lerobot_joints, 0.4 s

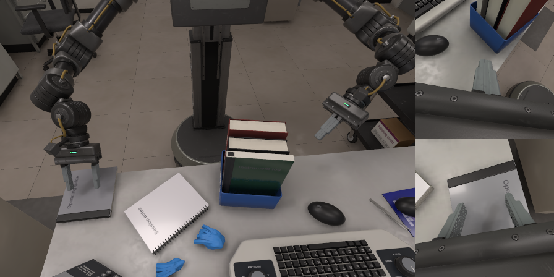R joints 33 46 -23 80 -52 -39 -104, 653 -472 54, 62 -2 -78, -3 -100 0, 66. L joints 55 46 -49 89 -62 1 -124, 620 236 155, 35 -66 -67, -89 -46 0, 0. Torso joints 753. Camera 1016 -153 666, -63 8 -77, 12 99 1
{"right_j1.pos": 33.5, "right_j2.pos": 46.2, "right_j3.pos": -23.4, "right_j4.pos": 80.3, "right_j5.pos": -52.5, "right_j6.pos": -39.2, "right_j7.pos": -104.0, "right_grip.pos": 60, "left_j1.pos": 55.2, "left_j2.pos": 46.5, "left_j3.pos": -48.8, "left_j4.pos": 89.4, "left_j5.pos": -61.7, "left_j6.pos": 1.3, "left_j7.pos": -123.8, "left_grip.pos": 0, "t1.pos": 753.0}

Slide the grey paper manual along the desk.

{"right_j1.pos": 32.1, "right_j2.pos": 45.2, "right_j3.pos": -25.2, "right_j4.pos": 77.3, "right_j5.pos": -47.0, "right_j6.pos": -37.6, "right_j7.pos": -108.0, "right_grip.pos": 60, "left_j1.pos": 55.2, "left_j2.pos": 46.5, "left_j3.pos": -48.8, "left_j4.pos": 89.5, "left_j5.pos": -61.7, "left_j6.pos": 1.3, "left_j7.pos": -123.8, "left_grip.pos": 0, "t1.pos": 753.0}
